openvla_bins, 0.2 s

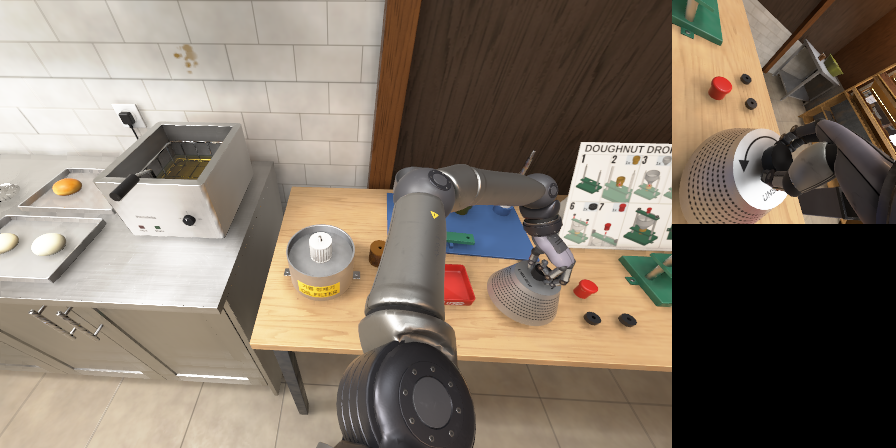R 463 111 633, 0 71 71, 55 59 -59, 28, tips 13 18 104, 20 59 105, 5 58 105, -8 34 52. Base. Head -61 45. Camera 646, 0 -71 -71

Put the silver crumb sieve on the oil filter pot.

118 108 111 127 120 120 42 128 128 128 128 128 128 128 128 128 128 128 128 128 128 128 128 128
